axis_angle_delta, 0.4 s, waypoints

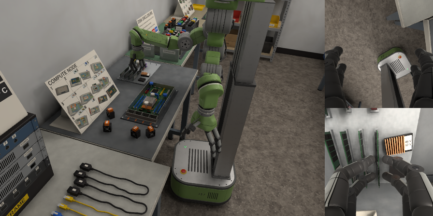R 529 -178 59, 0 0 -100, -97 22 0, 12, tips 18 -14 147, 18 14 146, -18 14 146, -18 -14 146. L 114 607 179, 0 0 -100, 81 -58 0, 126, tips 18 74 147, 18 -74 147, -18 -74 147, -18 74 147. Base. Camera 197 1362 863, 8 -81 -58, -99 -13 4

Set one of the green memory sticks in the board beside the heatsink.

right position: 0.1 0.1 -1.6; rotation: 0.02 -0.26 -0.96 0.6; gripper: 1.2; thumb: 0.0 0.0 0.0; index: 0.0 0.0 0.0; middle: 0.0 0.1 0.1; ring: 0.0 0.0 0.0
left position: 0.0 0.0 0.0
base: 0.0 0.0 0.0
